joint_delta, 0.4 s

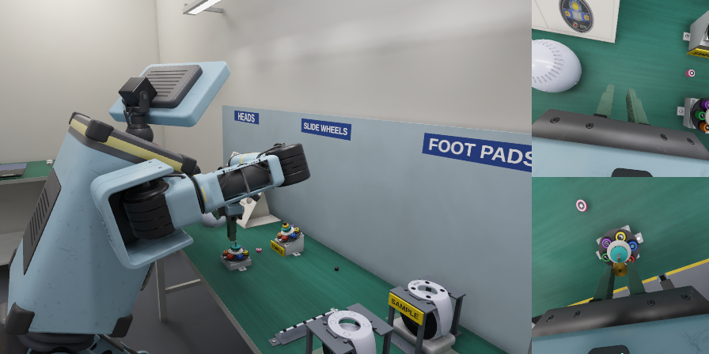R joints 129 10 -107 108 -83 73 110, 392 14 106, 0 -1 -100, -26 -97 1, 23. L joints 80 63 -64 136 -131 81 60, 452 247 94, 49 -8 -87, -16 -99 0, 23. Torso joints 409. Base. Camera -129 -927 578, 56 79 -24, 82 -57 1

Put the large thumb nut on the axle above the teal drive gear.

R495507498483500502471477 L500501500500500499500500 B500500500
